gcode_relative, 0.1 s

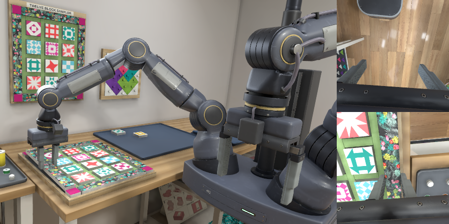R 516 -485 50, 0 -4 -100, 100 3 0, 31. L 415 163 229, 0 0 -100, 0 100 0, 110. Base. Camera 829 351 421, -70 -69 -19, -71 70 9

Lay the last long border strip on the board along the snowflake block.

T1 G91 G1 X0.1 Y0.0 Z-3.5 A0.5 B-0.1 C0.0 S25.0
